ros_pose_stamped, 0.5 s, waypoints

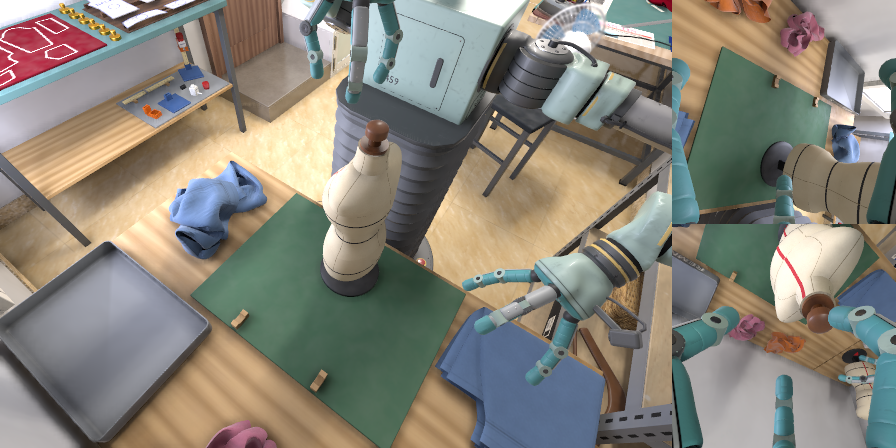R 395 22 516, 18 11 -98, -12 99 9, 83, tips 0 -50 146, 43 25 147, -43 25 147. L 487 355 308, 66 -40 -63, 54 -34 77, 142, tips 0 88 143, 76 -43 144, -76 -43 144. Base. Camera 758 234 767, -50 -29 -82, -57 82 6
right_pose: {position: {x: 0.3948, y: 0.0217, z: 0.5162}, orientation: {x: -0.055, y: 0.993, z: 0.051, w: 0.095}}
right_gripper: {position: 0.0833}
right_thumb: {thumb_x: 0.0000, thumb_y: -0.0497, thumb_z: 0.1463}
right_index: {index_x: 0.0430, index_y: 0.0247, index_z: 0.1467}
right_middle: {middle_x: -0.0429, middle_y: 0.0250, middle_z: 0.1466}
left_pose: {position: {x: 0.4866, y: 0.3548, z: 0.3078}, orientation: {x: 0.790, y: 0.440, z: 0.211, w: 0.372}}
left_gripper: {position: 0.1421}
left_thumb: {thumb_x: 0.0000, thumb_y: 0.0875, thumb_z: 0.1434}
left_index: {index_x: 0.0757, index_y: -0.0433, index_z: 0.1439}
left_middle: {middle_x: -0.0759, middle_y: -0.0434, middle_z: 0.1437}
base: {forward: 0.0000, left: 0.0000, turn_left: 0.000}

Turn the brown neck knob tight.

right_pose: {position: {x: 0.4109, y: -0.1017, z: 0.4815}, orientation: {x: -0.208, y: 0.910, z: 0.110, w: 0.342}}
right_gripper: {position: 0.0837}
right_thumb: {thumb_x: 0.0000, thumb_y: -0.0492, thumb_z: 0.1465}
right_index: {index_x: 0.0437, index_y: 0.0250, index_z: 0.1465}
right_middle: {middle_x: -0.0430, middle_y: 0.0257, middle_z: 0.1466}
left_thumb: {thumb_x: 0.0000, thumb_y: 0.0880, thumb_z: 0.1441}
left_index: {index_x: 0.0764, index_y: -0.0438, index_z: 0.1435}
left_middle: {middle_x: -0.0760, middle_y: -0.0434, middle_z: 0.1436}
